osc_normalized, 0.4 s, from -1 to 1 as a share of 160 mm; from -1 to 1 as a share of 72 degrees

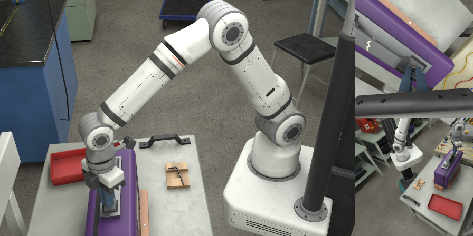R 411 399 975, 0 0 -100, -94 34 0, 8. Base. Camera -68 1035 1793, 32 -74 -59, -92 -39 -2

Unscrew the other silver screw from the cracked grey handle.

[-0.031, -0.004, 0.001, 0.001, 0.001, 0.658, 1.00, 0.000, 0.000, 0.000]
